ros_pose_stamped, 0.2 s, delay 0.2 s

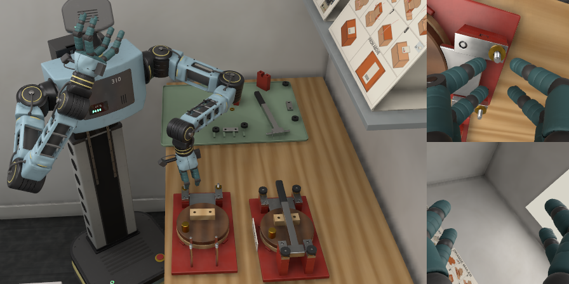R 350 -68 679, -25 60 75, 29 -70 66, 99, tips 19 -58 131, 19 58 131, -19 58 131, -19 -58 131. L 434 128 92, 3 10 -99, -96 29 0, 24, tips 18 20 131, 19 -20 131, -19 -19 131, -19 20 131. Base. Camera 1540 -517 1282, -65 43 -63, 56 83 0
right_pose: {position: {x: 0.3501, y: -0.0681, z: 0.6794}, orientation: {x: 0.071, y: -0.343, z: -0.919, w: 0.182}}
right_gripper: {position: 0.0995}
right_thumb: {thumb_x: 0.0186, thumb_y: -0.0578, thumb_z: 0.1309}
right_index: {index_x: 0.0186, index_y: 0.0579, index_z: 0.1313}
right_middle: {middle_x: -0.0186, middle_y: 0.0579, middle_z: 0.1310}
right_ring: {ring_x: -0.0186, ring_y: -0.0580, ring_z: 0.1311}
left_pose: {position: {x: 0.4341, y: 0.1277, z: 0.0918}, orientation: {x: -0.595, y: 0.802, z: 0.033, w: 0.041}}
left_gripper: {position: 0.0238}
left_thumb: {thumb_x: 0.0185, thumb_y: 0.0201, thumb_z: 0.1307}
left_index: {index_x: 0.0186, index_y: -0.0199, index_z: 0.1308}
left_middle: {middle_x: -0.0186, middle_y: -0.0190, middle_z: 0.1311}
left_ring: {ring_x: -0.0186, ring_y: 0.0196, ring_z: 0.1311}
base: {forward: 0.0000, left: 0.0000, turn_left: 0.000}

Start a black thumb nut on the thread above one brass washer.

right_pose: {position: {x: 0.3504, y: -0.0685, z: 0.6793}, orientation: {x: 0.071, y: -0.343, z: -0.919, w: 0.182}}
right_thumb: {thumb_x: 0.0186, thumb_y: -0.0582, thumb_z: 0.1309}
right_index: {index_x: 0.0186, index_y: 0.0578, index_z: 0.1313}
right_middle: {middle_x: -0.0186, middle_y: 0.0573, middle_z: 0.1312}
left_pose: {position: {x: 0.4253, y: 0.1484, z: 0.1043}, orientation: {x: -0.617, y: 0.786, z: 0.032, w: 0.041}}
left_gripper: {position: 0.0386}
left_thumb: {thumb_x: 0.0185, thumb_y: 0.0274, thumb_z: 0.1307}
left_index: {index_x: 0.0186, index_y: -0.0275, index_z: 0.1309}
left_middle: {middle_x: -0.0186, middle_y: -0.0277, middle_z: 0.1311}
left_ring: {ring_x: -0.0186, ring_y: 0.0273, ring_z: 0.1311}
